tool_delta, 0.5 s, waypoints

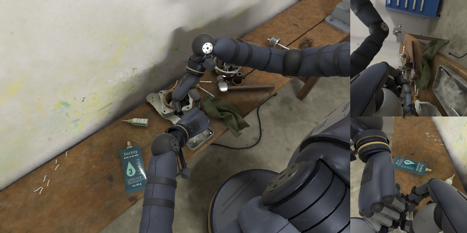R 33 660 413, 31 83 -46, -94 18 -30, 18, tips 15 30 125, 24 63 126, 7 63 126, -10 40 66, -22 39 60. L 41 684 406, -9 74 67, -92 19 -34, 0, tips 17 -40 106, 19 -54 108, 6 -45 65, -10 -41 58, -22 -42 52. Base. Camera 783, -3 85 53, 100 3 0

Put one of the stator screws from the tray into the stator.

R499499501500500500488t500506500i500495500m500494500r500500500l500500500 L500500500t500498499i500503498m500500500r500500500l500500500 B500500500
